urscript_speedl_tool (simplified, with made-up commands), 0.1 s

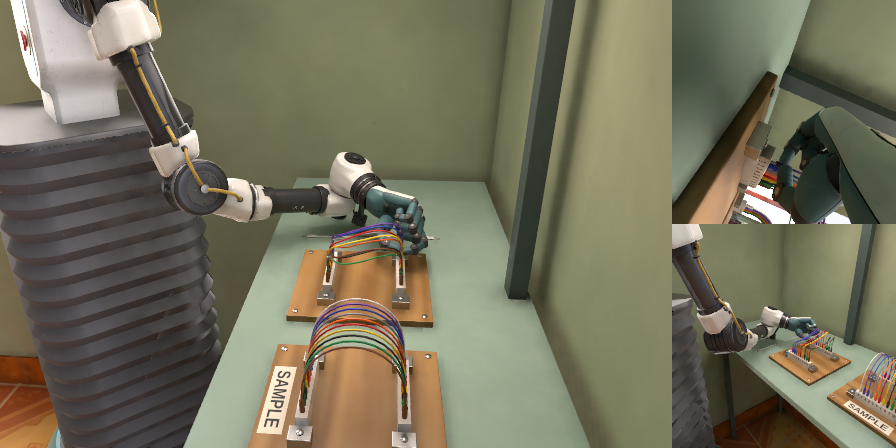R 110 471 851, -9 33 -94, 100 0 -10, 0, tips 16 38 105, 19 52 109, 7 45 63, -10 43 56, -22 42 50. Base. Camera 513, 0 44 90, 100 1 0

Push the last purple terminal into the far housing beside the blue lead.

speedl(in_tool([0.004, -0.001, 0.000, 0.00, 0.03, 0.00]), a=5)
rq_move(255)
set_thumb([0.000, 0.000, 0.000])
set_index([0.000, 0.000, 0.000])
set_middle([0.000, 0.000, 0.000])
set_ring([0.000, 0.000, 0.000])
set_little([0.000, 0.000, 0.000])
set_base([0.000, 0.000, 0.00])
